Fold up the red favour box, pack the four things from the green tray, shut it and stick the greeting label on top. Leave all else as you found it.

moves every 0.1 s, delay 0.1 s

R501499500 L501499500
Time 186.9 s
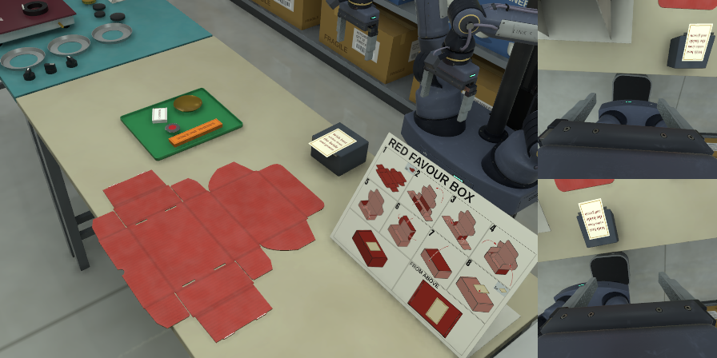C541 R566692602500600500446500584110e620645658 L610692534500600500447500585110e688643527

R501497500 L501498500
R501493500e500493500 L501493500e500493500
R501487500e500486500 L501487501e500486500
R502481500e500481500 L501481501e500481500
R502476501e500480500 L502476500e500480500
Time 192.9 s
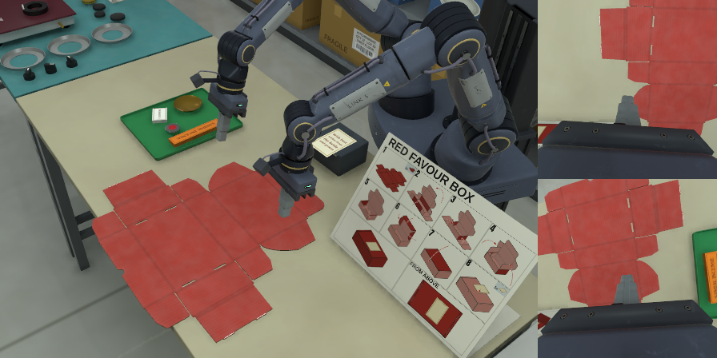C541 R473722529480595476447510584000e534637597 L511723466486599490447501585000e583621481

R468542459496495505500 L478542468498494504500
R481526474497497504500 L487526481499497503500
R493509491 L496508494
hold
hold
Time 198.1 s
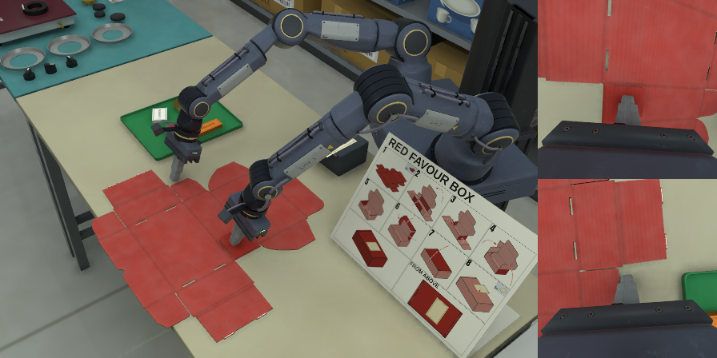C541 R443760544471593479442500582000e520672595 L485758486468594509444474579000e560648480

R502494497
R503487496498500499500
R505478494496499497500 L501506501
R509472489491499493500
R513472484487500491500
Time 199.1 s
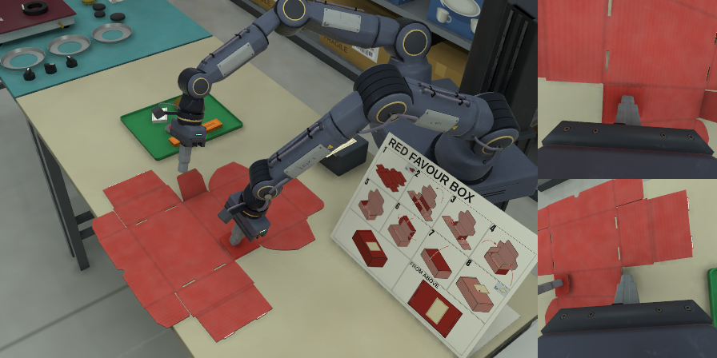C541 R453742530483590459444525579000e521664599 L485758486468594508444474579000e560648480

R521525473
R515520481 L501503500
R511521487 L501500500
R506517493 L501499500
R504511497
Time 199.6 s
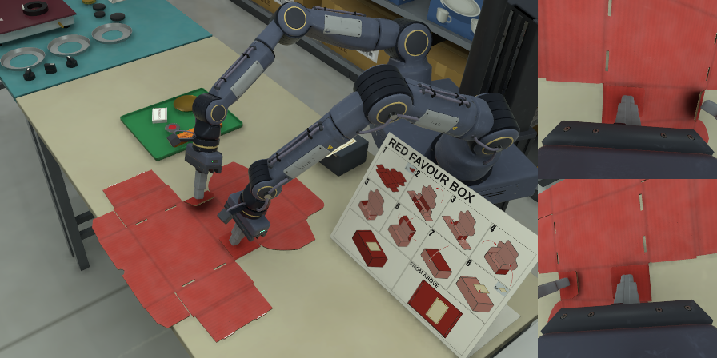C541 R462755519485590460444526579000e521669593 L485758486469595509444474579000e560647480

R502504499
R502501500
hold
hold
R498485505502500502500 L504485496497500498500
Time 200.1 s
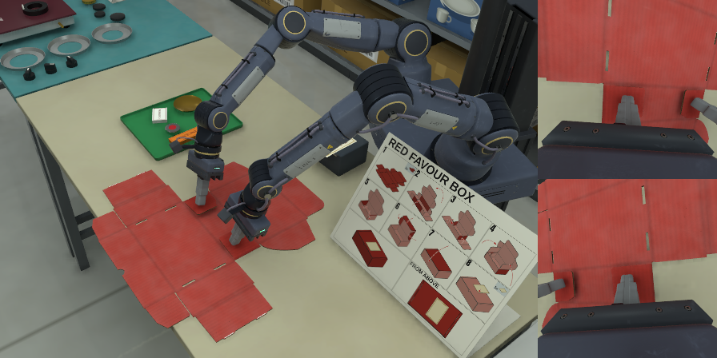C541 R462758518484590460444526579000e521670592 L485758486468595509444474579000e560647480

R495471510506500503500 L508469491494500496500
R492465514510500502500 L510462488494500496500
R492469515513499500540 L511465486494500495540
R488470518517499499540 L512466484493500495540
R489473520519499497540 L512468485493500495540
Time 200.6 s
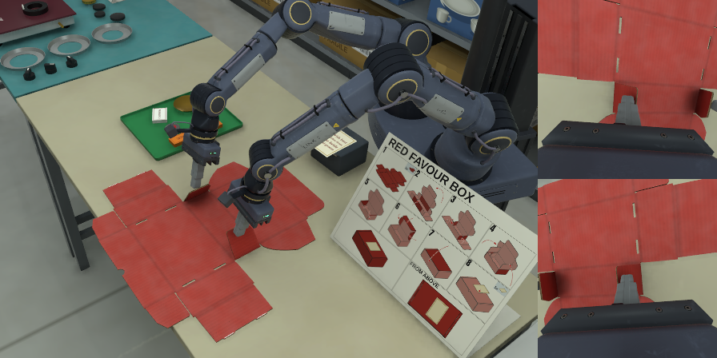C541 R458743524483595475443511581000e524661587 L489742480475597499443487581000e566635485

R495484513513499497540 L509480491496500497540
R499495505505499499540 L503493497498500499536
R500500502501500500534
hold
hold
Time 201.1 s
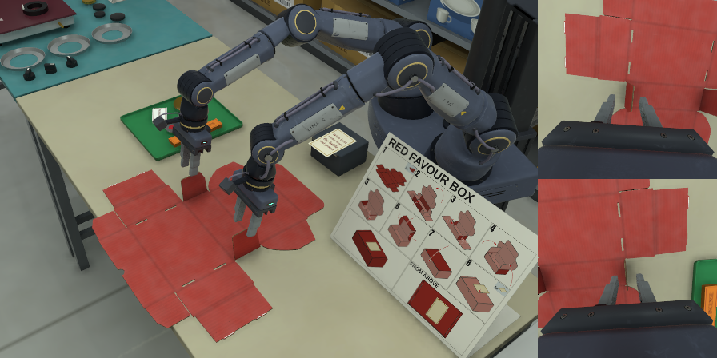C541 R456738529486599490442500582044e525663582 L492735476479598493443493582044e568632487

hold
hold
R502499501
R503499501
L502499501
hold
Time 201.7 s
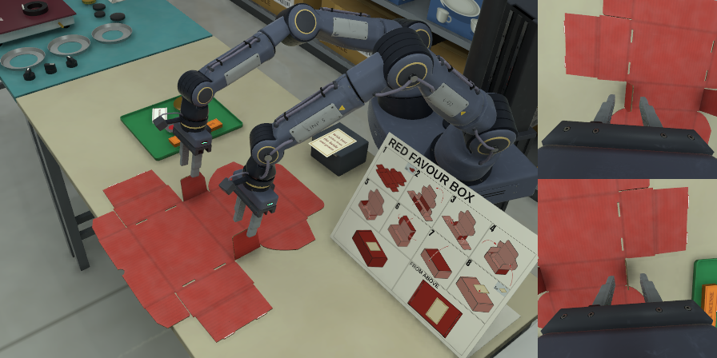C541 R456738529486599490442500582044e525662582 L492735476479598493443493582044e568632487

hold
hold
R503512500
R504526499
R503532500
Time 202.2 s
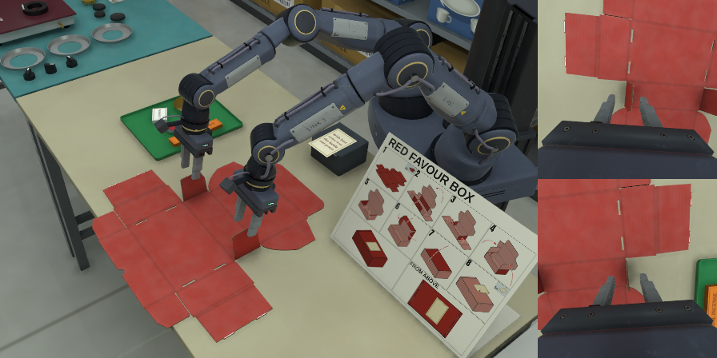C541 R457743529486599490442500582044e525665582 L492735477479597493443493582044e568632487

R502529500
R502517500
R501506500
hold
R501499501500500500460
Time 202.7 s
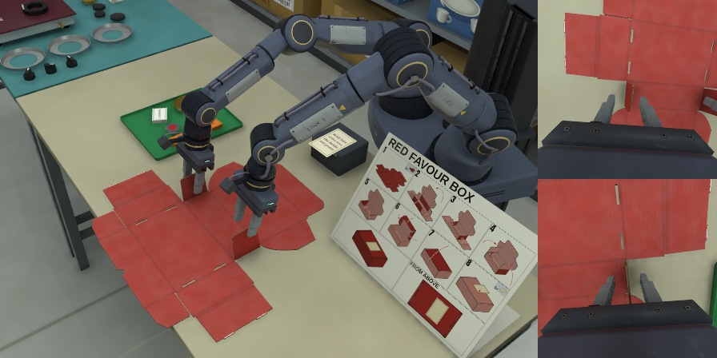C541 R457752528486599490442500582044e524669581 L492735477479597493443493582044e568632487

R501498501500500500460
R502499501500500501460
R502499500500500501461
hold
hold
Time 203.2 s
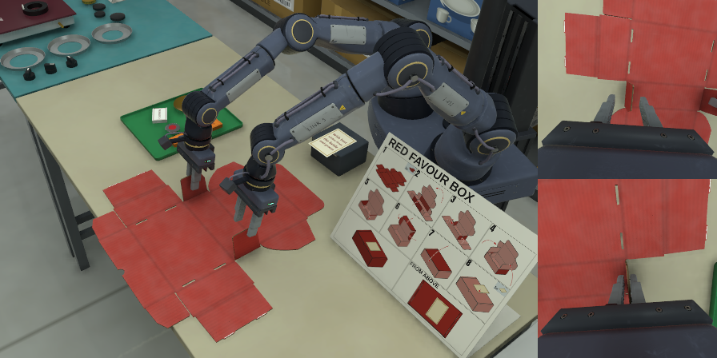C541 R457751528485598490442500582003e524669581 L492735477479598493443493582044e568632487

R501499501
hold
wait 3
R503499500500503500500 L508499492500492499500
R505499499500508500500 L515499484500484499500
R508499496500513500500 L517498482500481499500
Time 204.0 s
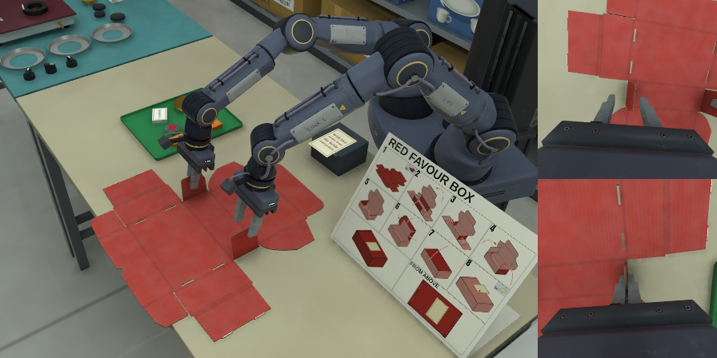C541 R457751528485598490445500584002e524668580 L494735474480598492436494576044e569631487

R509499493500515500500 L517498482500481499500
R510499490500519500500 L518498482500480499500
R511499487500520500500 L518498482501481499500
R514499485500521500500 L517498482500481499500
R517499483500521500500 L517498482500481499500
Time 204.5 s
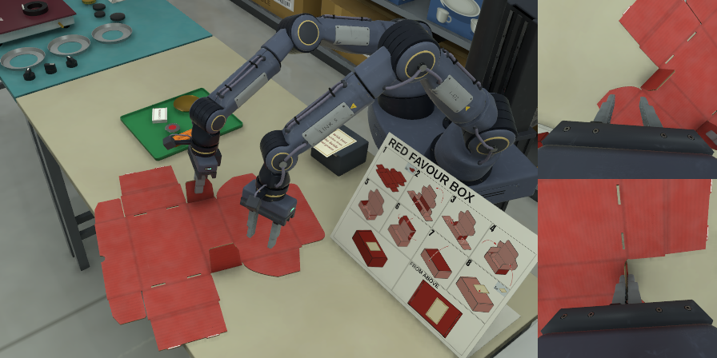C541 R462751523483598496475500597002e528665573 L503734464486598486413494549044e571628488

R520499482500521500500 L518498483500481499500
R520499484500521500500 L518498483500481499500
R520499487499521500500e506500488 L517498483500481499500
R521499489499521500500e507498488 L518498483500481499500
R522499491500521500500e509497487 L518498483500481499500
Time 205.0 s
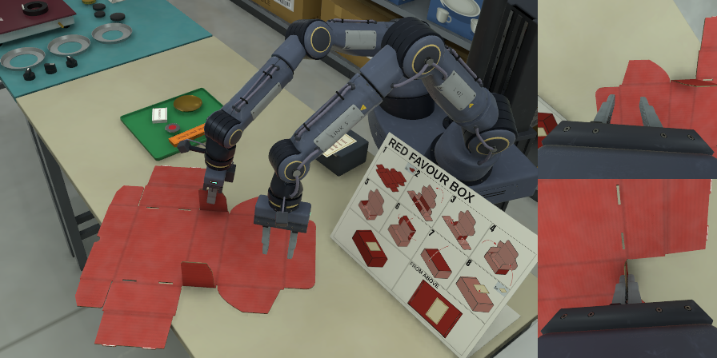C541 R472751514483598503516500599002e533663565 L512734454494598483401496514044e572627488

R524499491500521500500 L518498483500481499500
R524499492500521500500 L517498483500481499500
R525499493500521500500 L517498483500481499500
R524499493500521500500 L518498484500481499500
R523499491499521500500 L518498484500481499500
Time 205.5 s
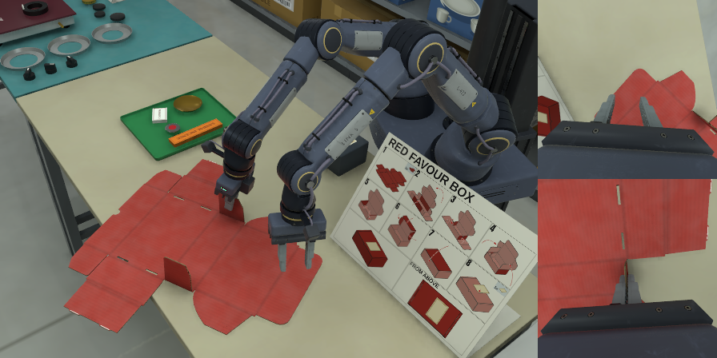C541 R485751509485598510553500584002e539660558 L521733444502598483403498478044e573627487

R521500490500521500500 L518498483500481499500
R520499490500521500500 L516498484500482499500
R516499489500519500500 L510498491500489499500
R511499490499516500500
R508499491499512500500
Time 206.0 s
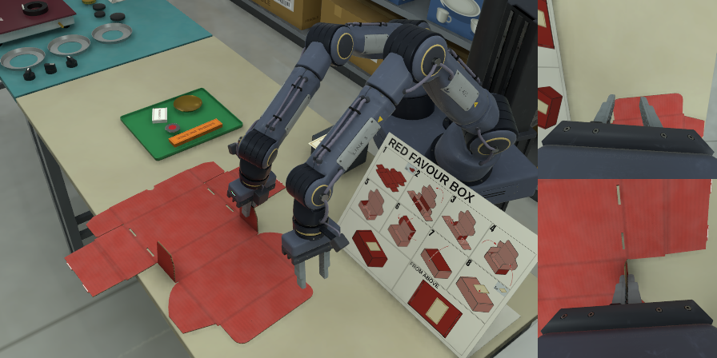C541 R495751502490598514581500558002e544662551 L528733436508598485413500451044e573628485

R504499494500508500524 L501499502500500500500
R502500497500504500500
R501499500
hold
hold
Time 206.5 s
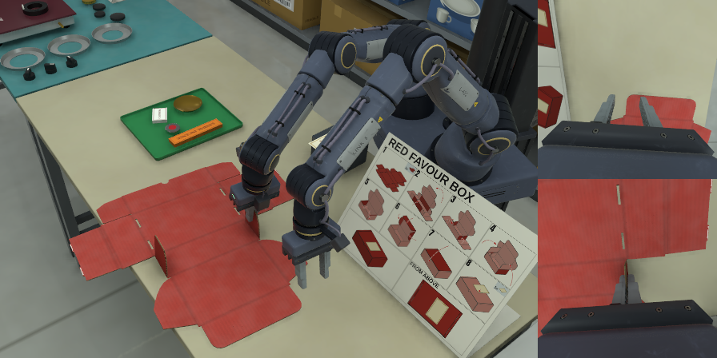C541 R496751500491598515587500549005e544664550 L528733436508598485413500451044e573628485

hold
hold
hold
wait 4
R500499502
hold
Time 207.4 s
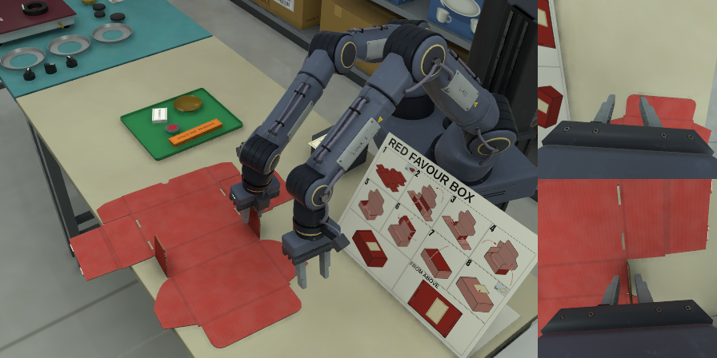C541 R496751500491598515587500549026e544664550 L528733436508598485413500451044e573628485

hold
hold
R489496525500499500500 L491500522
R479492549500496499500 L480502543e491501519
R486488561499487498500 L475502553
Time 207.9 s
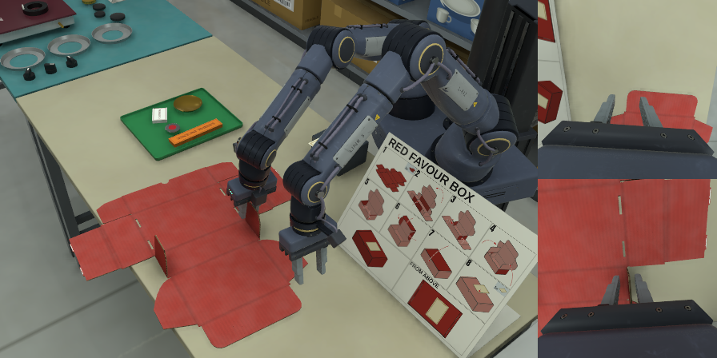C541 R491750510491598515586500552026e541658556 L524734445508599485413500451044e571628490

R504487559498478497500 L477502550
R517486554498471496500e494458551 L478502548
R522486551498468495474 L477502549
R524487552498466495500 L476503551
R524487551499466495500 L477503549
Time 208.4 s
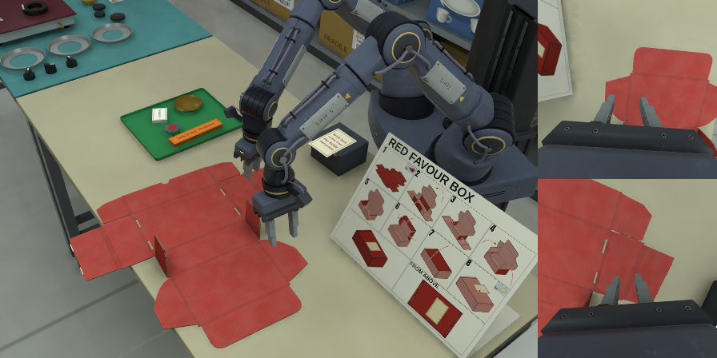C541 R498743539492600506547498588026e540634584 L511735472508598485413500451044e565631504

R525487550499467495500 L477503548
R525486551499467495500 L476503549
R525486551498466495500 L477503550
R523488547499469495500 L479502546
R515493528500481496500 L488501527
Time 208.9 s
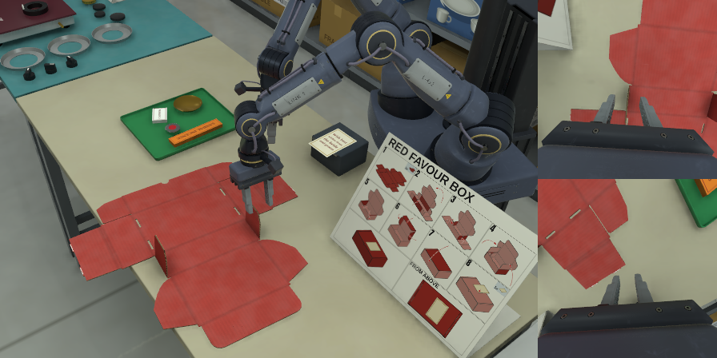C541 R511736566498600500487500599012e546623612 L499737499509598484413500451044e560638518

R506497510 L496501509
hold
hold
hold
hold
hold
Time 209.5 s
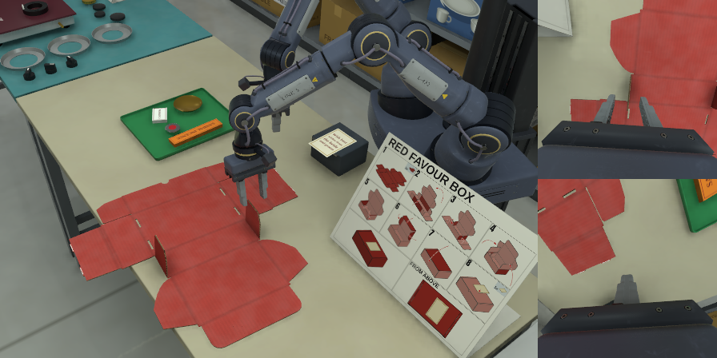C541 R513735569500600500481500598000e547623615 L497737501508598485413500451044e559639519

R501499499
R502499498 L501499498
hold
R501500499
hold
hold
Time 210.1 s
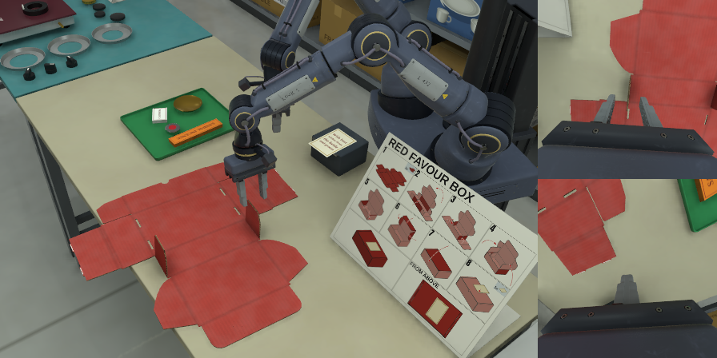C541 R513736568500600500481500598000e547623614 L497737501508598485413500451044e559639519

L501513500
L499527500
L499533499
L500529499
L501518499
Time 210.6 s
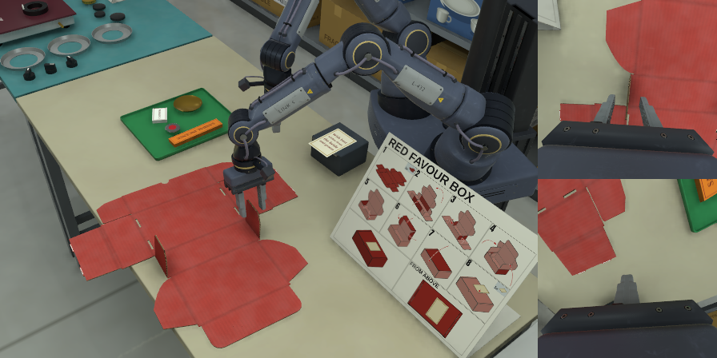C541 R512736568500600500481500598000e547623614 L497750501509598485413500451044e555647519

hold
hold
L501499500500500500460
L501499500500500500460
L501499500500500500460
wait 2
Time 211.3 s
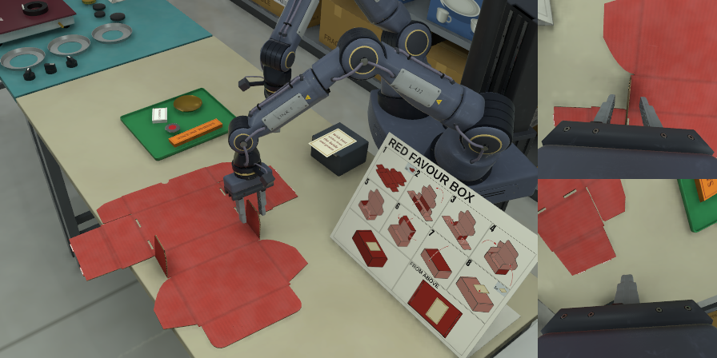C541 R513736568500600500481500598000e547623614 L497751501509598485413500451037e555648519

L501499500500500500471
hold
hold
hold
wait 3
L500499492500504500500
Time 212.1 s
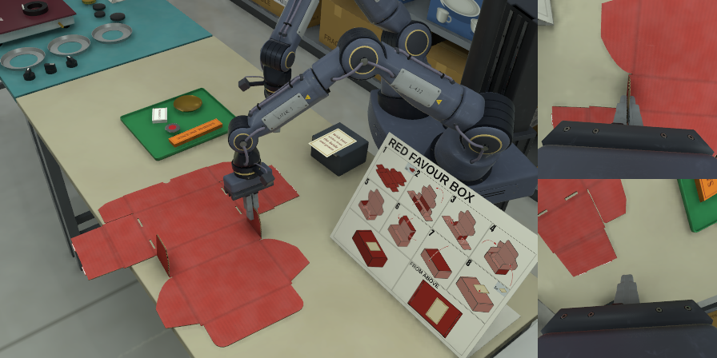C541 R513736568500600500481500598000e547623614 L497751501509598485413500451002e555648519

L499499484500508500500
L497499476500512501500
L495500471500516501500
L493499465500520500500
L491499463500521500500
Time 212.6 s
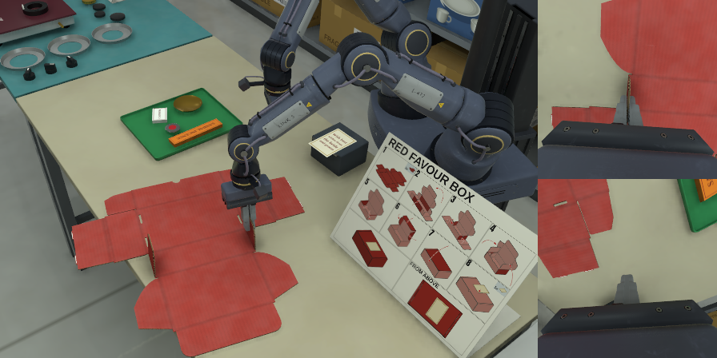C541 R513736568500600500481500598000e547623614 L494751487504598483403500475002e554648510

L489499462500521500500
L488499465500521500500
L488500468500522500500
L488500471500522500500
L489499473500522500500
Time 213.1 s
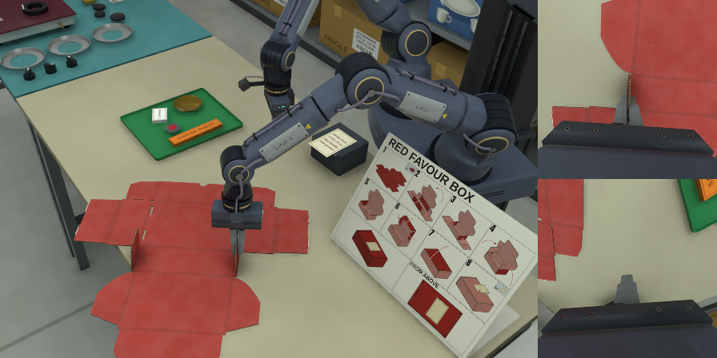C541 R513736568500600500481500598000e547623614 L486751469497598483401500517002e553652496

L490499477500521501500
L491499480500521501500
L492499484500522500500
L493500488500522500500
L494500493500522500500
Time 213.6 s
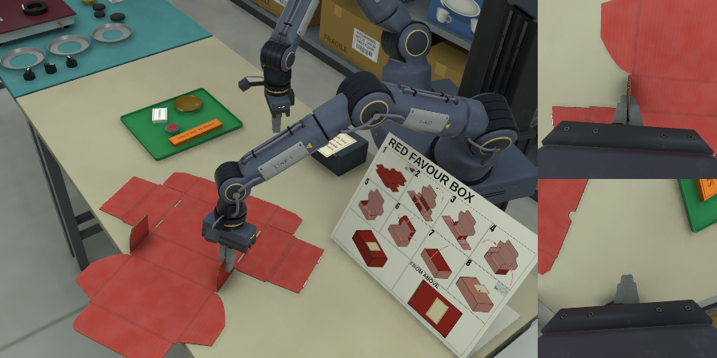C541 R513736568500600500481500598000e547623614 L481751459490598485416500555002e554656486

L494499500500522500500
L493499506500522500500
L493500512500522500500
L493500517500521500500
L493499523500522500500
